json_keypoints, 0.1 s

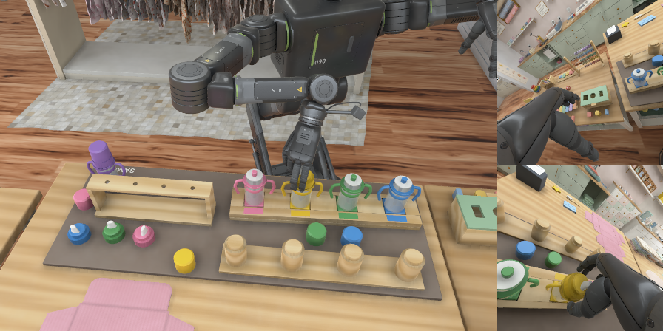R 430 -228 139, 0 0 -100, 74 -67 0, 63, tips 14 8 124, 24 86 125, 6 87 126, -10 41 63, -22 40 56. L 374 245 351, 0 0 -100, -100 0 0, 96, tips 15 12 123, 21 -106 124, 4 -106 125, -13 -107 122, -28 -104 102. Base. Camera 1028 -556 855, -67 20 -71, 30 95 -1
{"right": {"points": [429.8, -227.7, 259.3, 398.5, -199.7, 139.4, 460.6, -255.5, 139.2], "thumb": [14.0, 7.7, 124.2], "index": [23.9, 85.9, 125.4], "middle": [6.2, 86.6, 125.5], "ring": [-10.0, 40.6, 62.6], "little": [-21.7, 39.8, 56.3]}, "left": {"points": [374.7, 244.6, 470.8, 316.3, 244.6, 351.0, 432.3, 244.6, 350.6], "thumb": [15.1, 12.0, 123.1], "index": [21.1, -105.7, 124.2], "middle": [4.0, -106.2, 125.3], "ring": [-12.5, -106.9, 121.5], "little": [-28.1, -104.4, 102.2]}, "base": [0.0, 0.0, 0.000]}

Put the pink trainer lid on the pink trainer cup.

{"right": {"points": [430.4, -228.5, 271.4, 400.0, -201.3, 151.5, 460.3, -255.4, 151.3], "thumb": [14.4, 8.8, 124.3], "index": [23.4, 84.4, 125.4], "middle": [6.0, 85.3, 124.8], "ring": [-10.0, 40.6, 64.6], "little": [-21.8, 40.4, 57.5]}, "left": {"points": [374.8, 244.5, 470.8, 316.4, 244.6, 351.0, 432.4, 244.6, 350.6]}}
